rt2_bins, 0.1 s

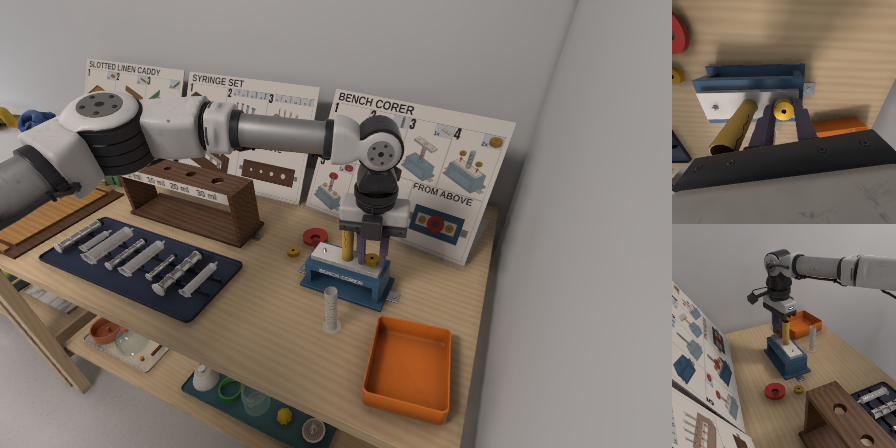R 747 -384 87, 0 0 -100, 14 -99 0, 26. Base. Camera 272 -501 529, 74 29 -60, 36 -93 -1

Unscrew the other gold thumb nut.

0 128 128 128 128 129 172 210 128 128 128
